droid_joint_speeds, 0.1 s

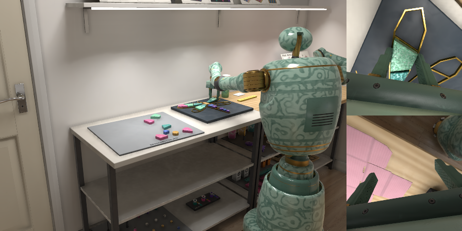R joints 73 84 -43 123 -133 133 109, 399 -401 152, 0 0 -100, -87 49 0, 110. L joints 86 10 -45 42 91 -127 18, 684 193 41, 0 -1 -100, -74 -67 0, 45. Torso joints 214. Base. Camera -1265 1078 638, 91 -27 -32, -29 -96 0

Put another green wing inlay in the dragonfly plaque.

[0.00, -0.01, 0.00, -0.01, -0.01, 0.00, -0.01, 0.00, 0.01, -0.01, 0.00, -0.03, -0.01, 0.02, -0.02, 0.63, 0.000, 0.000, 0.000, 0.00]
